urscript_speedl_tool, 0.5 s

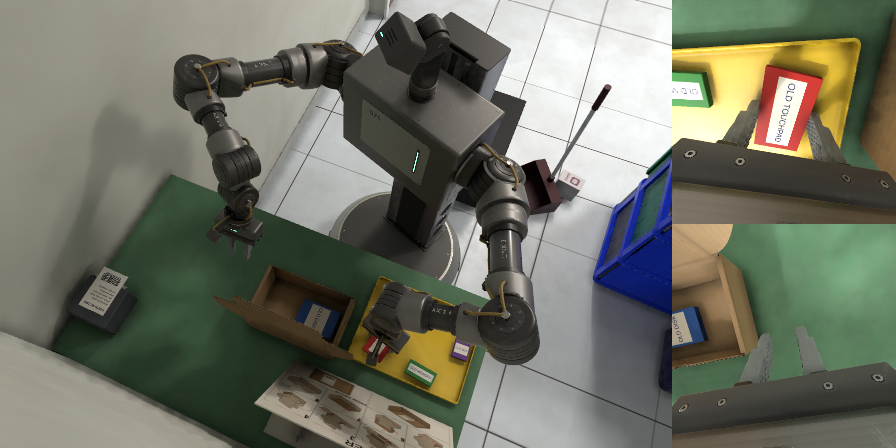R -258 1175 492, -13 94 -32, -92 0 39, 30. L 112 1290 293, 0 100 0, -77 0 64, 57. Base. Camera 1310, -1 90 44, 100 1 0

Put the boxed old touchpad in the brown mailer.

speedl(in_tool([0.000, 0.000, 0.000, 0.00, 0.00, 0.00]), a=5) # right
rq_move(185) # right
speedl(in_tool([-0.011, 0.043, -0.161, -0.04, 0.18, 0.48]), a=5) # left
rq_move(146) # left
set_base([0.000, 0.000, 0.000])
